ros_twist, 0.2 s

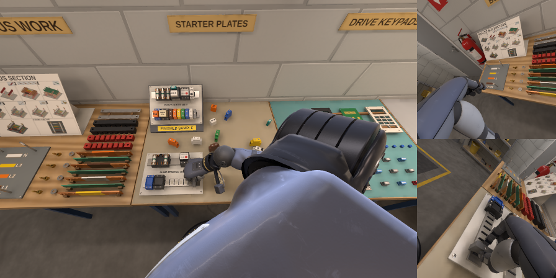R 309 -166 40, 4 3 -100, 68 73 5, 0, tips 15 36 124, 16 56 125, 7 45 63, -10 43 56, -22 42 51. L 492 359 431, 0 0 -100, -100 0 0, 96, tips 15 12 123, 21 -106 124, 4 -106 125, -13 -107 122, -28 -104 102. Base. Head -44 57. Camera 97 -47 728, 39 -37 -84, -69 -72 0

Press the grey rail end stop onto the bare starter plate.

right_twist: {linear: {x: 0.005, y: 0.003, z: 0.057}, angular: {x: 0.00, y: 0.00, z: 0.00}}
right_gripper: {position: 0.000}
right_thumb: {thumb_x: -0.017, thumb_y: -0.122, thumb_z: 0.057}
right_index: {index_x: -0.025, index_y: 0.122, index_z: 0.067}
right_middle: {middle_x: 0.000, middle_y: 0.000, middle_z: 0.000}
right_ring: {ring_x: 0.000, ring_y: 0.000, ring_z: 0.000}
right_little: {little_x: 0.000, little_y: 0.000, little_z: 0.000}
left_twist: {linear: {x: 0.000, y: 0.000, z: 0.000}, angular: {x: 0.00, y: 0.00, z: 0.00}}
left_gripper: {position: 0.096}
left_thumb: {thumb_x: 0.000, thumb_y: 0.000, thumb_z: 0.000}
left_index: {index_x: 0.000, index_y: 0.000, index_z: 0.000}
left_middle: {middle_x: 0.000, middle_y: 0.000, middle_z: 0.000}
left_ring: {ring_x: 0.000, ring_y: 0.000, ring_z: 0.000}
left_little: {little_x: 0.000, little_y: 0.000, little_z: 0.000}
cmd_vel: {linear: {x: 0.000, y: 0.000}, angular: {z: 0.00}}
head: {pan: 0.00, tilt: 0.00}
